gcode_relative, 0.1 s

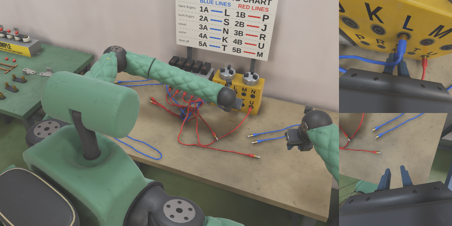R 678 -328 179, 32 27 -91, 64 -76 0, 27. L 890 44 54, 67 17 -72, 25 -97 0, 12. Base. Camera -256 -527 1076, 58 49 -65, 62 -78 -3

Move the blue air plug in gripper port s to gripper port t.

T2 G91 G1 X0.0 Y0.0 Z0.0 A0.0 B0.0 C0.0 S0.3
